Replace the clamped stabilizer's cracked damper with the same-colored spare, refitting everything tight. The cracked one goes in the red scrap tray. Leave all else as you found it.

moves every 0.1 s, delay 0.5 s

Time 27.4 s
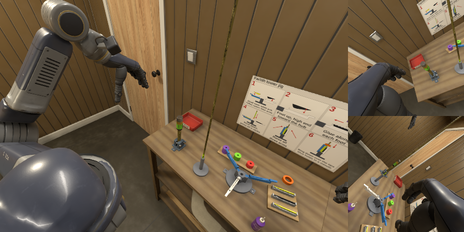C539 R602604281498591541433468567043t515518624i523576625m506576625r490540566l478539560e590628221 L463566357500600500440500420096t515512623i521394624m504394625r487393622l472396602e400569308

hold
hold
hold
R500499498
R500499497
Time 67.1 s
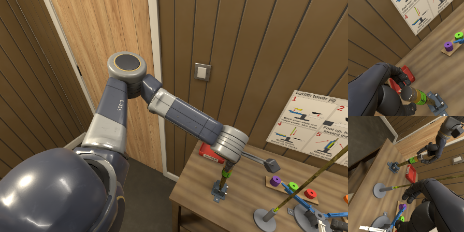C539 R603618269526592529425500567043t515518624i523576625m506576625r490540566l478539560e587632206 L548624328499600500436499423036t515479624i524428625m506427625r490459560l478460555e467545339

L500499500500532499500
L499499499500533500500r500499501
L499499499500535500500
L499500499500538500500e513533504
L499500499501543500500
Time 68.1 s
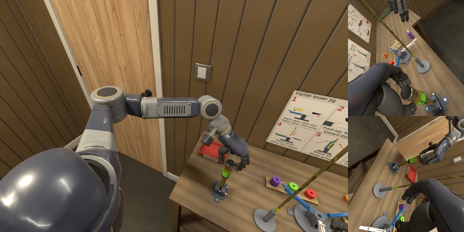C539 R603618269526592529425500567043t515518624i523576625m506576625r490540566l478539560e587632206 L548624328500600500413500549037t515479624i524427625m506427625r490460566l478461560e449570341

L499499499501535500500
L499498500501514500500
hold
hold
hold
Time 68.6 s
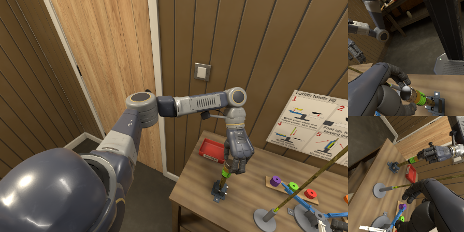C539 R603618269526592529425500567043t515518624i523576625m506576625r490540566l478539560e587632206 L548624327500600499482501598037t515479624i524427625m506427625r490460566l478461560e472574342

L499500499
Lt500495500i500504500m500505500
hold
Lt500495500i500504500m500505500
Lt500496500i500504500m500505500
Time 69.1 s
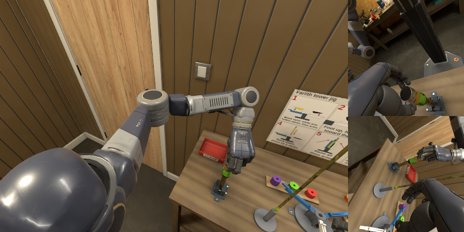C539 R603617269526592529425500567043t515518624i523576625m506576625r490540566l478539560e588631206 L548623328500600500514500599037t515479624i524427625m506427625r490460566l478461560e482571340

Lt500501500i500504500m500505500
Li500504500m501500500
Li500505500
Lt500496499i499501500m500503499
Lt501486497i499505498m499508497r500500498l500499498
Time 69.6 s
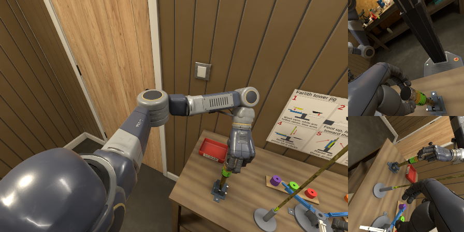C539 R603617269526592529425500567043t515518624i523576625m506576625r490540566l478539560e588631206 L548623327500600500514500599028t515475624i524431625m506432625r490460566l478461560e481571340

Lt502481495i498507497m499511496r500500497l501500497
L499499500500495500500i499508498l501499497
L499499499500484500500r500500497l501499497
L499499499500471500500t501484496i499508498r500500497
L499499500500458500500l500500498e457503505
L499499500500450499500m500509497r500500497l500500498
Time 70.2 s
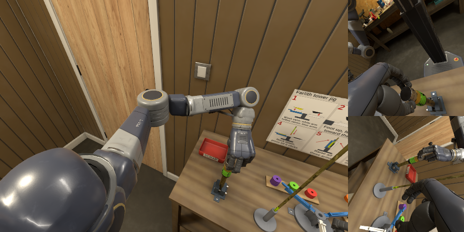C539 R603617269526592529425500567043t515518624i523576625m506576625r490540566l478539560e588631206 L548623327500600500514500599026t515475624i524434625m506434626r490460566l478461559e481571340

L499499500500447499500t501482495i499509497m500510496l500500498e450496501
L499499500500448500500t501480494i499510497m500512496r500499497l500499498
L499499500500452500500t502477493i498511497m499513495l500499498e464481496
L499498500500455499500l500499498e474464495
L499499501501460499500r499499499
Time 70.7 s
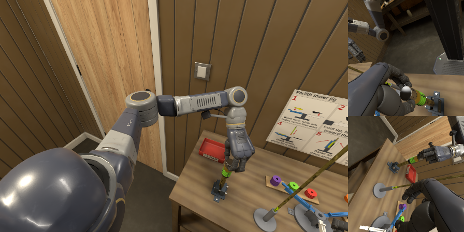C539 R603618269526592529425500567043t515518624i523576625m506576625r490540566l478539560e587632206 L548624327499600500472500596024t515474624i524435625m506434625r490460561l479460555e469574342

L499499501501466500500m500513495r499499499
L499499501500469500500e502476497
L499499500500469500500e504495500
L498499500500467500500t501481495i499510497m500512496r500499499e507511503
L498499500500466500500t501485496i499508498m500510497
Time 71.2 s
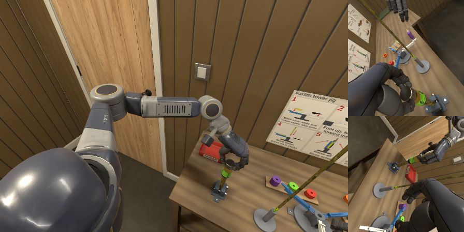C539 R603617269526592529425500567043t515518624i523576625m506576625r490540566l478539560e588632206 L548624327500600500406500534023t514473624i524435625m506434625r491459557l478459552e448564341

L498499500500464500500t501483495i499509497m500511496
L498499500501458501500r500499499
L498499500501453501500
L498499500500449500500t501480494i498511497m499513495e553502500
L498499500500447500500t501483495i498509497m499512495
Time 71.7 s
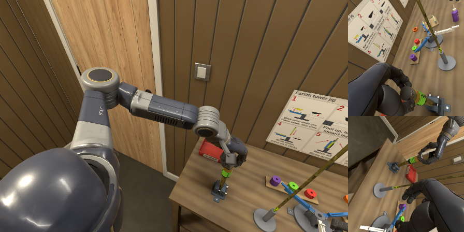C539 R603618269526592529425500567043t515518624i523576625m506576625r490540566l478539560e588632206 L548624327500600500404500473023t515473624i524434625m506434626r490458557l478459551e448556340

L498499500500447501500t501485496i498508498m499510496e556506491
L497500500500447501500e552491485
L497500500501447501500e548474479
L497499499501452501500e538471478
L497499499500472500500t501481494m499510496
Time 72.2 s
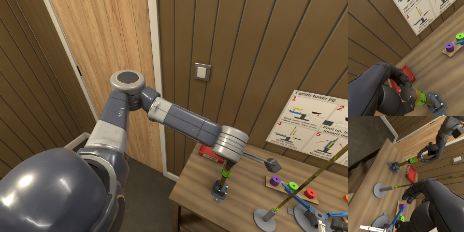C539 R603618269526592529425500567043t515518624i523576625m506576625r490540566l478539560e587632206 L548624327500600500454500411024t515473624i524435625m507434626r490457556l478459551e468558342

L497499499500491500500t500484496m499509497e505495496
Lt501482495i499509497m500511496
Lt501480494i499510497
L498499499500500500500t501477493i499511497m500512495
hold
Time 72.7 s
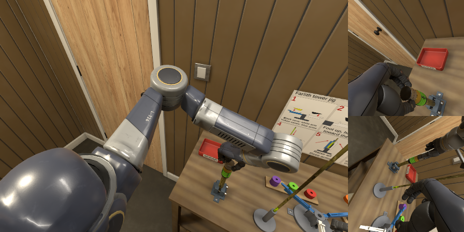C539 R603618269526592529425500567043t515518624i523576625m506576625r490540566l478539560e587632206 L548624328500600501549501413024t515474624i524435625m506434625r490457556l478459551e494550333

hold
hold
L498499499500500500500
hold
hold
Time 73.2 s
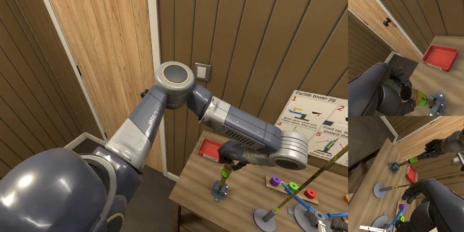C539 R603618269526592529425500567043t515518624i523576625m506576625r490540566l478539560e587632206 L548624327500600501557501418023t515474624i524435625m507435625r490457556l478459551e496549332

hold
L498499499500504500500t500479494i498509497m499511496
L498499499500509500500t500490498i499504499m500505498
L498499499500518499500t500501500i500499500m500499500
L498499500500529499500t500502500i500499500m500498500e482490505
L498499500500540500500t500503500i500497500m500497500
L498499500500548500500t499504500i500497500m500496500e463487509
